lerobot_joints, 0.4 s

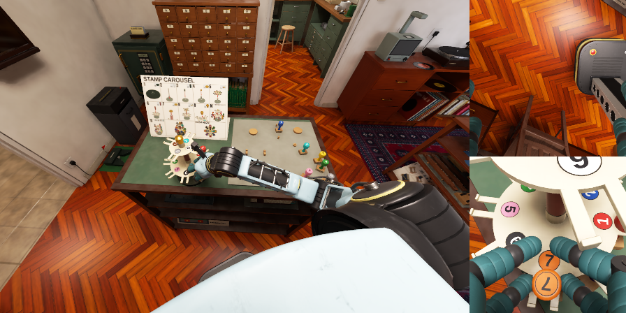R joints 18 29 -43 123 16 -71 116, 482 -49 123, 62 33 -71, 48 -88 1, 5, tips 19 -12 129, 19 9 127, -19 17 131, -19 -19 131. L joints 37 130 -21 113 -53 97 -85, 292 450 398, 0 0 -100, 0 -100 0, 112, tips 19 66 131, 19 -66 131, -19 -66 131, -19 66 131. Torso joints 749. Base. Head -26 52. Camera 119 -31 622, 55 -27 -79, -44 -90 0
{"right_j1.pos": 17.6, "right_j2.pos": 29.3, "right_j3.pos": -42.9, "right_j4.pos": 123.2, "right_j5.pos": 16.3, "right_j6.pos": -71.4, "right_j7.pos": 115.8, "right_grip.pos": 5, "right_thumb_x.pos": 18.5, "right_thumb_y.pos": -12.1, "right_thumb_z.pos": 128.6, "right_index_x.pos": 18.6, "right_index_y.pos": 9.4, "right_index_z.pos": 127.3, "right_middle_x.pos": -18.6, "right_middle_y.pos": 17.2, "right_middle_z.pos": 130.7, "right_ring_x.pos": -18.6, "right_ring_y.pos": -19.2, "right_ring_z.pos": 130.8, "left_j1.pos": 37.2, "left_j2.pos": 129.6, "left_j3.pos": -21.0, "left_j4.pos": 113.0, "left_j5.pos": -52.8, "left_j6.pos": 97.0, "left_j7.pos": -84.9, "left_grip.pos": 100, "left_thumb_x.pos": 18.6, "left_thumb_y.pos": 66.1, "left_thumb_z.pos": 131.0, "left_index_x.pos": 18.6, "left_index_y.pos": -66.1, "left_index_z.pos": 131.0, "left_middle_x.pos": -18.6, "left_middle_y.pos": -66.1, "left_middle_z.pos": 131.0, "left_ring_x.pos": -18.6, "left_ring_y.pos": 66.1, "left_ring_z.pos": 131.0, "t1.pos": 749.3, "forward.pos": 0.0, "left.pos": 0.0, "turn_left.pos": 0.0, "pan.pos": -25.9, "tilt.pos": 52.5}

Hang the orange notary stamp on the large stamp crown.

{"right_j1.pos": 23.0, "right_j2.pos": 39.8, "right_j3.pos": -39.4, "right_j4.pos": 116.7, "right_j5.pos": 46.9, "right_j6.pos": -59.7, "right_j7.pos": 89.3, "right_grip.pos": 5, "right_thumb_x.pos": 18.5, "right_thumb_y.pos": -12.0, "right_thumb_z.pos": 128.6, "right_index_x.pos": 18.6, "right_index_y.pos": 9.4, "right_index_z.pos": 127.3, "right_middle_x.pos": -18.6, "right_middle_y.pos": 6.8, "right_middle_z.pos": 127.7, "right_ring_x.pos": -18.6, "right_ring_y.pos": -7.9, "right_ring_z.pos": 127.3, "left_j1.pos": 37.1, "left_j2.pos": 129.6, "left_j3.pos": -21.0, "left_j4.pos": 113.0, "left_j5.pos": -52.9, "left_j6.pos": 97.0, "left_j7.pos": -84.9, "left_grip.pos": 100, "left_thumb_x.pos": 18.6, "left_thumb_y.pos": 66.1, "left_thumb_z.pos": 131.0, "left_index_x.pos": 18.6, "left_index_y.pos": -66.1, "left_index_z.pos": 131.0, "left_middle_x.pos": -18.6, "left_middle_y.pos": -66.1, "left_middle_z.pos": 131.0, "left_ring_x.pos": -18.6, "left_ring_y.pos": 66.1, "left_ring_z.pos": 131.0, "t1.pos": 749.3, "forward.pos": 0.0, "left.pos": 0.0, "turn_left.pos": 0.0, "pan.pos": -25.8, "tilt.pos": 52.5}
